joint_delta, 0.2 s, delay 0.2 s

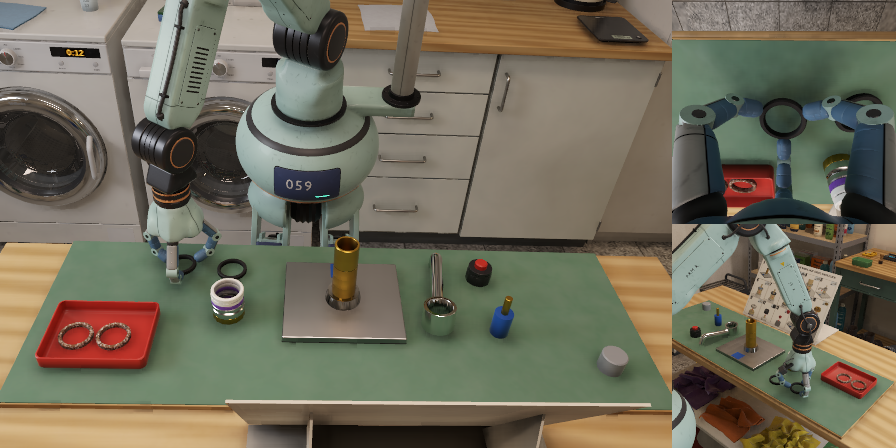R joints 29 33 116 8 26 -96, 363 -219 23, -1 0 -100, 50 87 -1, 48, tips 0 -34 136, 27 15 132, -27 15 132. Torso joints 280. Base. Camera 1175 -7 764, -79 5 -62, 3 100 5

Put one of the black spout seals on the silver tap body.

R437417525474552643485t500504499i496498498m503498499 B500500500
